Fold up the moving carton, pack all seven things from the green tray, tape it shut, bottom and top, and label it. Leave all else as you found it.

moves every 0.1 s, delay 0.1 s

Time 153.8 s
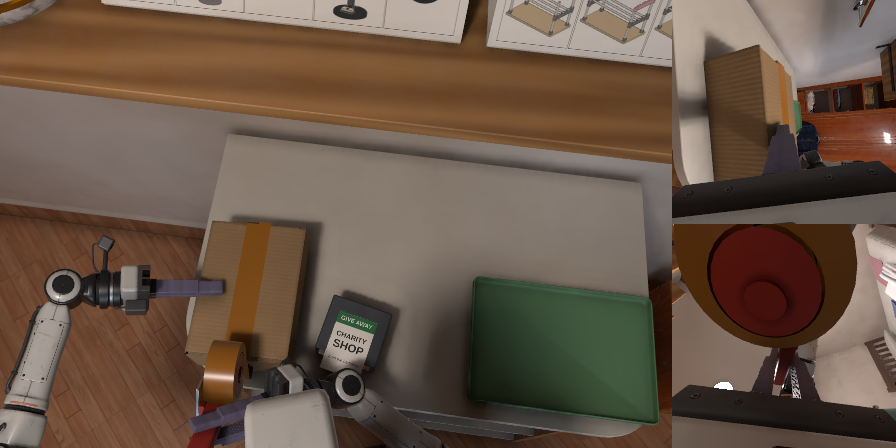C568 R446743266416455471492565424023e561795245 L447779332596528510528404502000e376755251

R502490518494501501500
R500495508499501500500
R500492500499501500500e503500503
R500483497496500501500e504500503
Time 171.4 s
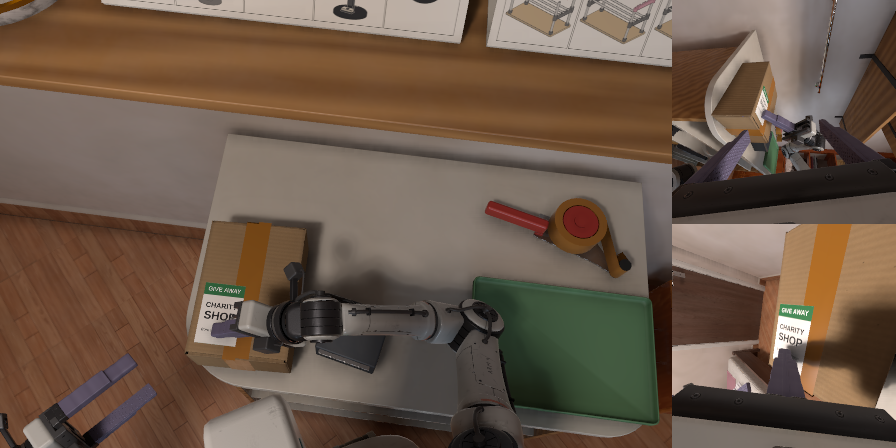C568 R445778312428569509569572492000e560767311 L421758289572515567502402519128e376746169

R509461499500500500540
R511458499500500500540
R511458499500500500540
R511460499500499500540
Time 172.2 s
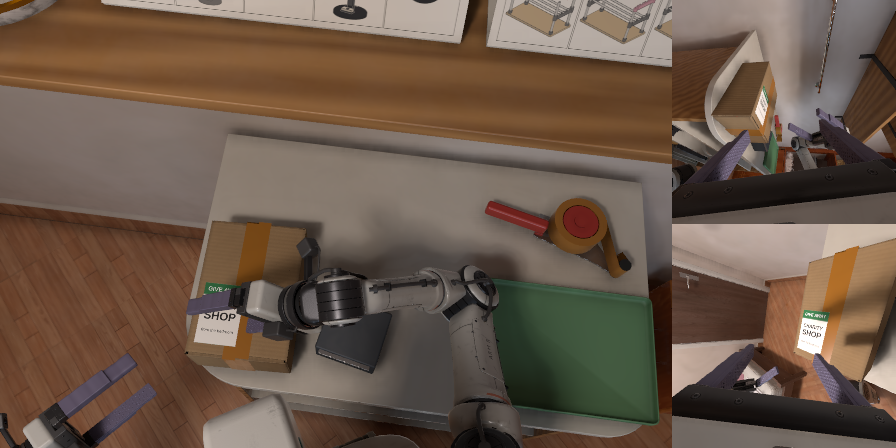C568 R453749311428569509569572492119e555752321 L421758289572515567502402519128e376746169

hold
R500500500
hold
hold
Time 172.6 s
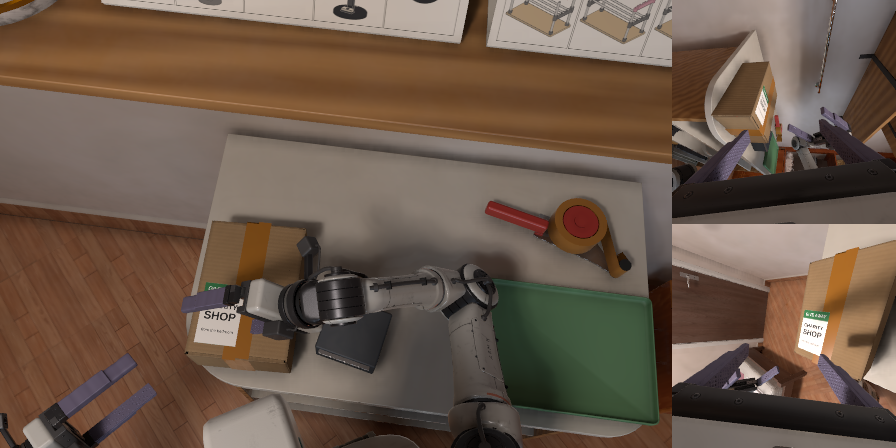C568 R453748311428569508569572492128e555752321 L421758289572515567502402519128e376746169

hold
hold
hold
hold
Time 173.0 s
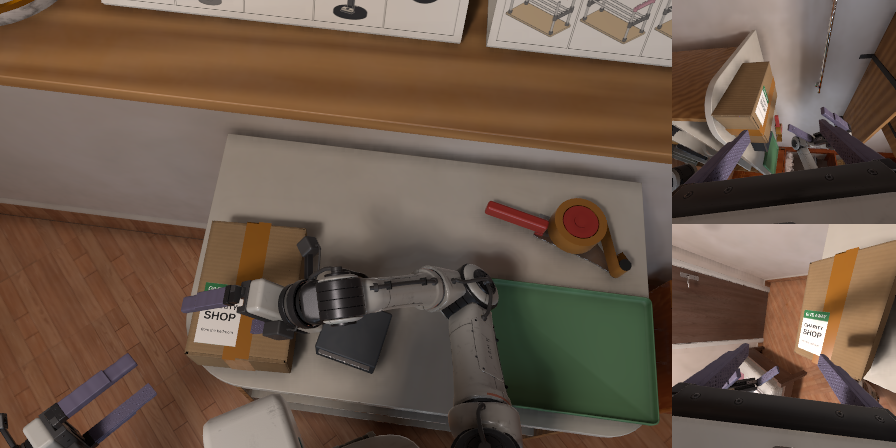C568 R453748311428569508569572492128e555752321 L421758289572515567502402519128e376746169

hold
hold
hold
hold
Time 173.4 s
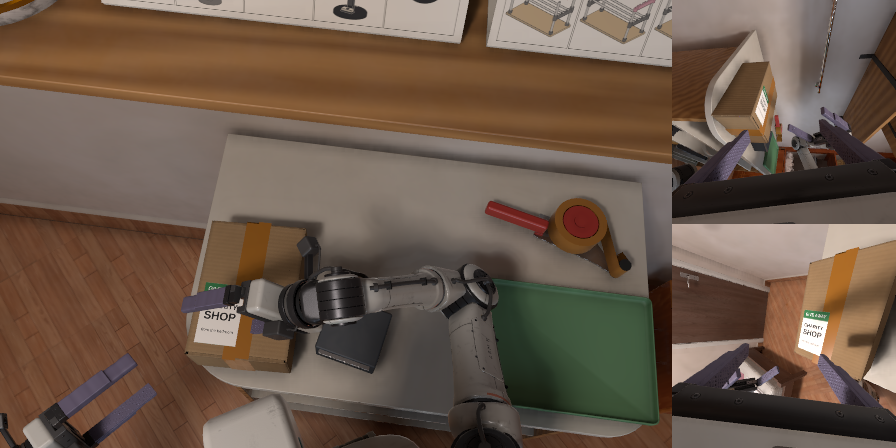C568 R453748311428569508569572492128e555752321 L421758289572515567502402519128e376746169

done
